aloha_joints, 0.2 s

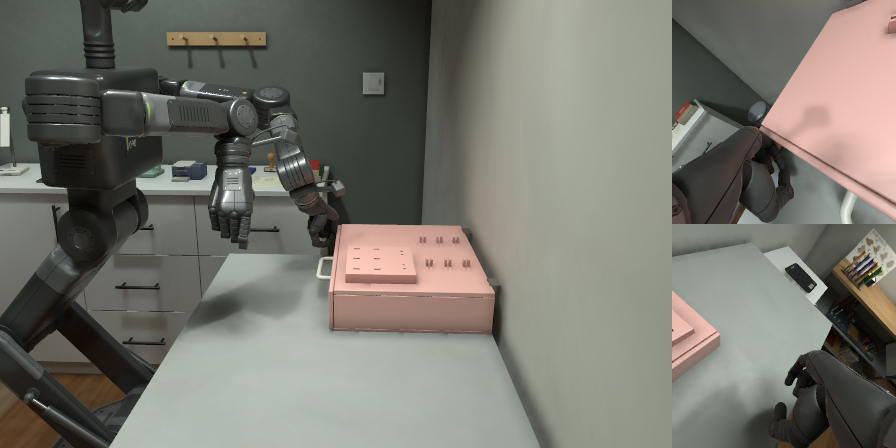R joints 110 59 -110 119 -99 98 -42, 397 -299 965, -4 26 -96, 17 -95 -26, 15, tips 18 26 107, 17 68 108, 6 44 74, -10 40 66, -21 39 59. L joints 88 0 -110 72 -109 94 -40, 503 8 840, -3 -8 -100, -44 -90 9, 0, tips 17 -39 106, 19 -51 107, 7 -43 68, -10 -41 61, -21 -40 55. Torso joints 297. Base. Camera 671 -1286 1324, -10 95 -31, 99 11 0
[1.536, 0.000, -1.915, 1.261, -1.909, 1.638, -0.701, 0.00, 0.017, -0.039, 0.106, 0.019, -0.051, 0.107, 0.007, -0.043, 0.068, -0.010, -0.041, 0.061, -0.021, -0.040, 0.055, 1.913, 1.034, -1.924, 2.085, -1.735, 1.702, -0.726, 0.15, 0.018, 0.026, 0.107, 0.017, 0.068, 0.108, 0.006, 0.044, 0.074, -0.010, 0.040, 0.066, -0.021, 0.039, 0.059, 0.297, 0.000, 0.000, 0.000]

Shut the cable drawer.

[1.550, 0.028, -1.903, 1.357, -1.892, 1.662, -0.654, 0.00, 0.017, -0.034, 0.106, 0.019, -0.058, 0.107, 0.007, -0.043, 0.070, -0.010, -0.041, 0.063, -0.021, -0.040, 0.057, 1.914, 1.035, -1.924, 2.087, -1.735, 1.703, -0.726, 0.15, 0.018, 0.026, 0.106, 0.017, 0.068, 0.108, 0.006, 0.044, 0.074, -0.010, 0.040, 0.066, -0.021, 0.039, 0.059, 0.297, 0.000, 0.000, 0.000]
